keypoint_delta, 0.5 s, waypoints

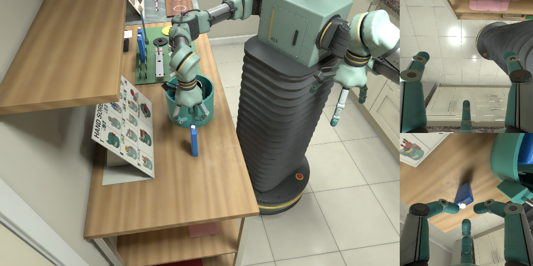R -50 729 715, 3 100 -1, 83 -2 55, 30, tips 0 -23 133, 20 11 132, -20 11 133. L 392 593 633, 0 100 0, -63 0 78, 142, tips 0 82 147, 71 -41 147, -71 -41 147. Base. Camera 1780, -2 75 66, 100 3 0

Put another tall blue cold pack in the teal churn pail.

R506508488500500502492502498t500500500i500500500m500500500 L500500501499500499499499499t500500500i500500500m500500500 B500500501
